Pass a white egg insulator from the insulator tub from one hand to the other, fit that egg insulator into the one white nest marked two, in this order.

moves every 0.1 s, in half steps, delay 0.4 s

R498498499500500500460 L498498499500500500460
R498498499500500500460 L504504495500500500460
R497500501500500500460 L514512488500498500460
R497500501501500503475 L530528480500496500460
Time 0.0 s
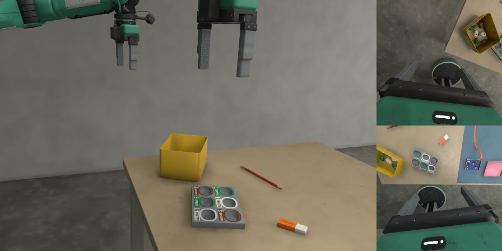C516 R514514397500600499551499414110e489473309 L450527513499600500550500414110e361485539

R497502503502502505500 L547542470500494500461
R498502504502502505500 L560554462500492500500
R498502504502502505500 L568560457501490498500
R496502505502502505500 L571564456501490498500
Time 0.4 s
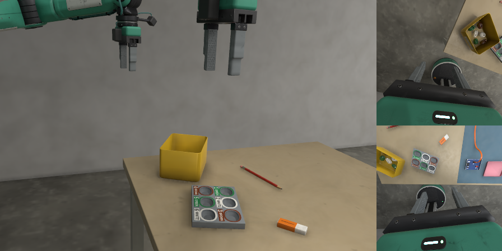C516 R514515397499600500551500414057e489473309 L453531511499600500552500414070e365486538

R496502505502500505500 L572566454501492498500
R496502505501500507500 L572564454501492498500
R496502505501502507500 L571564456501490498500
R496502505502502505500 L573566457501490498500
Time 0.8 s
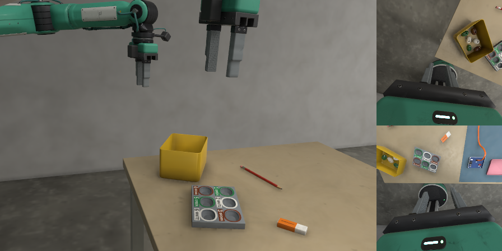C516 R514516399495600501549504413057e490474310 L470546502499600500558500418031e380492532

R498502506502502505500 L573566455499490497500
R498502506502502505500 L568560457499492497500
R496500505502502505500 L562556461501492498500
R494500504500500504500 L547544470501494498500
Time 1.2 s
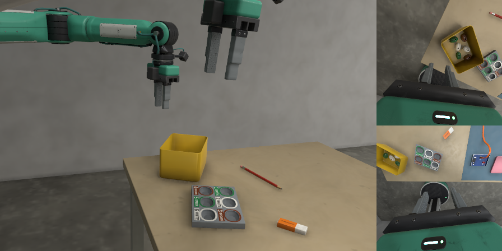C516 R514516400490600502548507413057e490475311 L484559493499600500563501422031e396499522

R495500502501500503500 L532528481501496498500
L517514492
L503504497
hold
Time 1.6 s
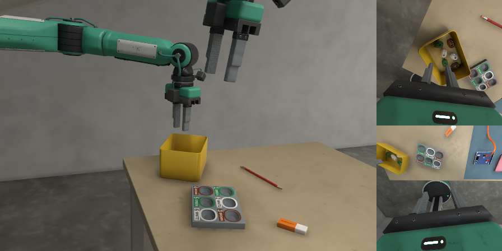C516 R514517401486599504547510412057e491476312 L499572484499600500567500426031e409506510

hold
hold
hold
R497498501
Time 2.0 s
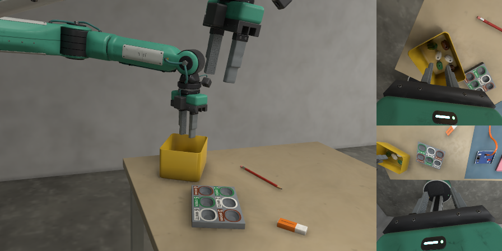C516 R513517401486599504547510412057e491476312 L501573484500600500568500426031e411507507

hold
R495496502 L496496500
hold
L496496500
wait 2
L497508503
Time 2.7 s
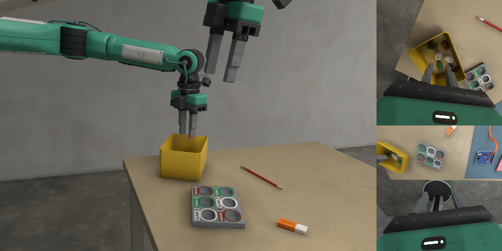C516 R513517401486599504547510412057e491476312 L500573484500600500568500427031e411507508

L496522505500502500500
L495540507500504500500
L497554507
L498564506498502499500
L497566501
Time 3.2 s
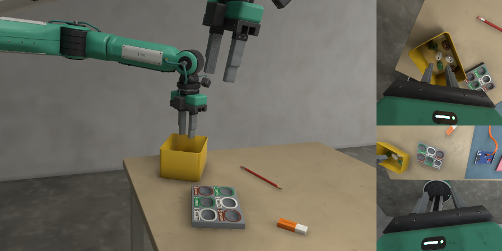C516 R513517401486599504547510412057e491476312 L500576484500600500567500426031e411508508

L496558500
L497544501
L497532501
L496522498
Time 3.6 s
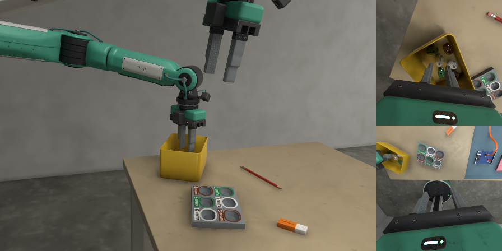C516 R513517401486599504547510412057e491476312 L500591485500600499566500425031e411515506

L498514499
L497508501
L497502501
hold
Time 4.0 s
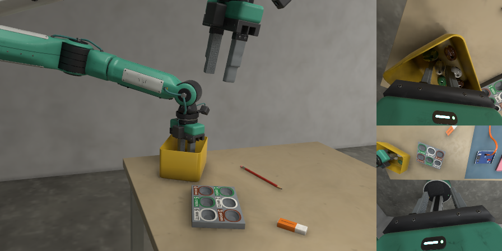C516 R513517401486599504547510412057e491476312 L500598485500600499566500425031e411519504

L497498501500500500469
hold
hold
hold
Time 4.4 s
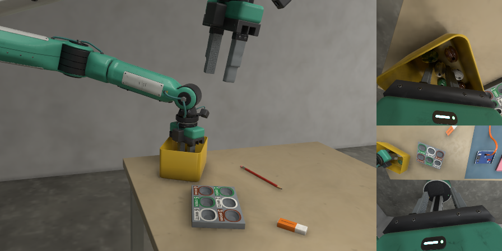C516 R513517401486599504547510412057e491476312 L500599485500600500566500425031e411520504

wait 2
R496500505500502504500 L498484499
R493504510501504509500 L498466499
R493512517502506516500 L497440501
R491518522503508523500 L496420500
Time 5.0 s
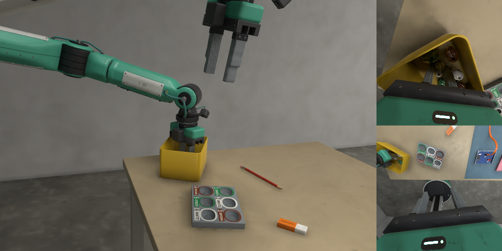C516 R513517401486599504547510412057e491476312 L500599485500600500566500425025e411520504

R491520527506512527500 L496406498
R492522529505514528500 L496402498498502499500e501448509
R491522531505512530500 L496412494496502494500
R489522530506512531500 L499432487492500488500
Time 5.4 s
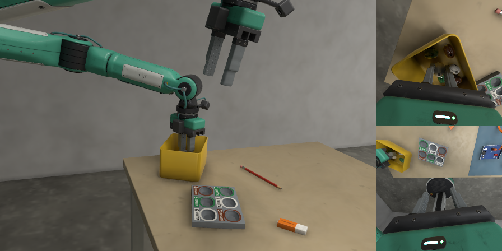C516 R512520404474596506541517410057e492479315 L500587485500600500566500425025e411514506

R489522530506514531500 L499456482484500480500
R491522531505514530500 L499472476481500474500
R493520532505512530500 L498480473479500472500
R491520531505512530500e505532530 L500484470478502471500
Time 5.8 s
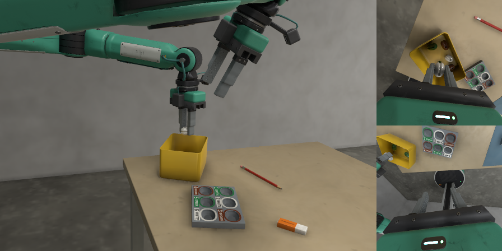C516 R511525411454588514527528408057e494485320 L500569483505600497565494425025e408505511

R492522529505514530500e503532528 L500486470478502471500
R494520530506514531500 L499484471478500471500
R494518530506512531500 L499482471478500469500
R494520530505512530500 L499482471478500469500
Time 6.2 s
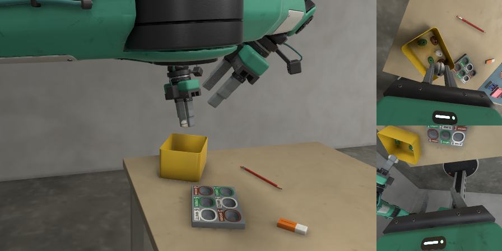C516 R510530418437574522510536407057e496492326 L501564477525595482561470427025e399508519

R494520530505514530500 L497482471478502471500
R494518530506514531500 L497482471478502471500
R496518529506512531500 L499482471478500469500
R496520531505512530500 L499480471478500469500
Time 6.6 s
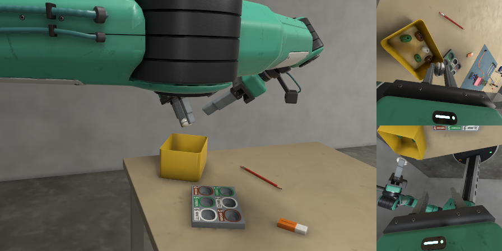C516 R509535425422554532490540409057e496501331 L501560470547581466550443435025e390514525

R496520531505514530500 L497480471478502471500
R496518529505514530500 L497480472478502469500
R498518530505514528500 L497480472478500469500e475544498
R498518530506514531500 L495478472478500471500e478542495
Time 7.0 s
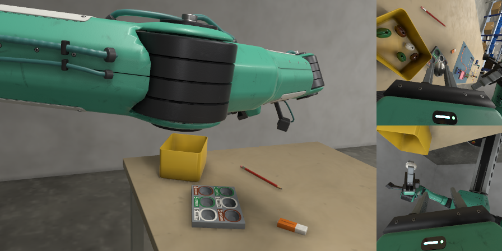C516 R509540432416534542472539412057e496511336 L502556464563562453534424445025e383523528

R498518530506512531500 L495478472478500469500
R499520528505512530500 L495480472478502469500
R499518528503512528500 L496480474479502472500
R499514523505512524500 L494482478482500475500
